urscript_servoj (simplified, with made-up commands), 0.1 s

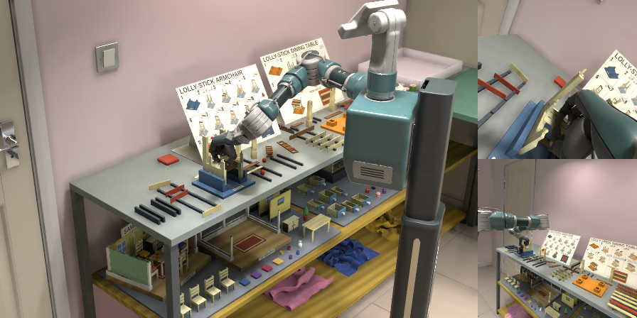R joints 93 38 -109 117 38 -84 108, 550 -90 76, 15 -5 -99, 94 -31 16, 0, tips 18 35 106, 19 56 108, 7 45 64, -10 42 58, -22 41 52. Torso joints 657. Base. Camera -257 1703 1037, 35 -83 -43, -92 -39 1
servoj([1.6236, 0.6575, -1.9039, 2.0390, 0.6698, -1.4698, 1.8769])
rq_move(254)
set_thumb([0.018, 0.035, 0.106])
set_index([0.019, 0.056, 0.108])
set_middle([0.007, 0.045, 0.064])
set_ring([-0.010, 0.042, 0.058])
set_little([-0.022, 0.041, 0.052])
set_torso([0.657])
set_base([0.000, 0.000, 0.0000])

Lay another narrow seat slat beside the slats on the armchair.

servoj([1.6278, 0.6585, -1.9003, 2.0397, 0.6754, -1.4716, 1.8723])
rq_move(253)
set_thumb([0.018, 0.034, 0.106])
set_index([0.019, 0.057, 0.108])
set_little([-0.021, 0.041, 0.052])
